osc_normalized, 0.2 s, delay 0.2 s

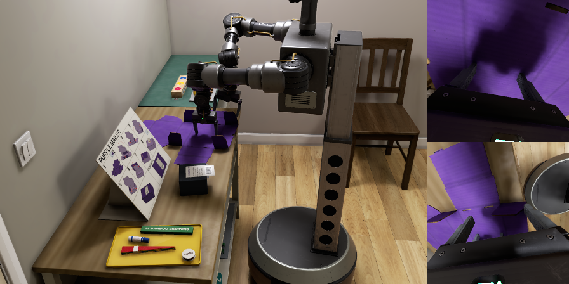R 431 -157 78, 17 0 -99, -98 -4 -17, 109. L 502 -32 16, 1 -14 -99, 100 4 0, 89. Base. Camera -65 1679 1015, 26 -82 -50, -96 -27 -5

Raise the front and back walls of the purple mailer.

[0.192, 0.008, 0.015, 0.000, 0.000, 0.000, -0.97, 0.000, 0.000, 0.000, 0.000, 0.000, 0.000, -0.63, 0.000, 0.000, 0.000]
